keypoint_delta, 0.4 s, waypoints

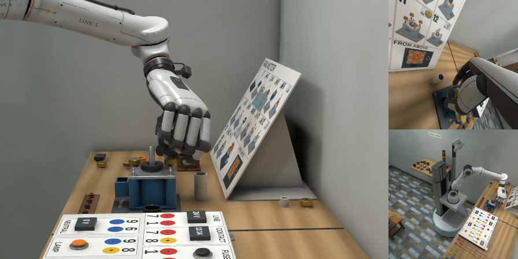R -38 310 1229, -19 97 -18, 69 0 -73, 6, tips 29 48 154, 25 88 156, 9 61 105, -14 57 93, -30 56 84. Base. Camera 390, 0 19 98, 100 0 0

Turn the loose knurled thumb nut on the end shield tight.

R467500491502501497496501503t496499500i500499500m500500499r500500500l500500501 B500500500
